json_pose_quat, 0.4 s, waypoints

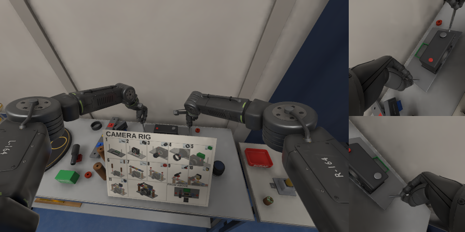R 626 -14 932, -20 -8 -98, 97 11 -21, 0, tips 13 34 104, 19 38 104, 4 39 103, -8 33 50, -18 33 45. L 623 233 933, -33 3 -94, -89 33 32, 0, tips 13 -32 104, 18 -43 105, 3 -47 106, -10 -40 102, -23 -42 92. Base. Camera 135 10 1467, 71 8 -70, 11 -99 0
{"right": {"position": [0.626, -0.014, 0.932], "rotation": [0.049, -0.661, -0.742, 0.097], "gripper": 0.000, "thumb": [0.013, 0.034, 0.104], "index": [0.019, 0.038, 0.104], "middle": [0.004, 0.039, 0.103], "ring": [-0.008, 0.033, 0.050], "little": [-0.018, 0.033, 0.045]}, "left": {"position": [0.623, 0.233, 0.933], "rotation": [0.129, 0.568, -0.806, -0.107], "gripper": 0.000, "thumb": [0.013, -0.032, 0.104], "index": [0.018, -0.043, 0.105], "middle": [0.003, -0.047, 0.106], "ring": [-0.010, -0.040, 0.102], "little": [-0.023, -0.042, 0.092]}, "base": [0.000, 0.000, 0.000]}

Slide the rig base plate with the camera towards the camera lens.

{"right": {"position": [0.618, -0.015, 0.929], "rotation": [0.049, -0.661, -0.742, 0.096], "thumb": [0.015, 0.050, 0.097], "index": [0.018, 0.034, 0.102], "middle": [0.004, 0.036, 0.101], "ring": [-0.008, 0.034, 0.048], "little": [-0.018, 0.034, 0.044]}, "left": {"position": [0.623, 0.232, 0.930], "rotation": [0.130, 0.567, -0.806, -0.108], "thumb": [0.012, -0.045, 0.099], "index": [0.017, -0.038, 0.103], "middle": [0.004, -0.041, 0.103]}}
